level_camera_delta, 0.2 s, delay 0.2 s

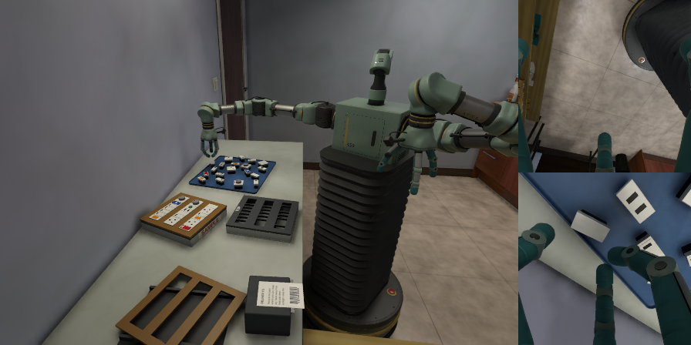R -272 572 1446, 0 100 0, 9 0 -100, 40, tips 0 -60 147, 10 6 147, -10 6 147. L 423 363 730, 0 100 0, -69 0 72, 142, tips 0 82 147, 71 -41 147, -71 -41 147. Base. Camera 658, -1 43 90, 100 1 0

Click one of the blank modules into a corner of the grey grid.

R503510498500499500501t500500500i500500500m500500500 L500500500500500500500 B500500500
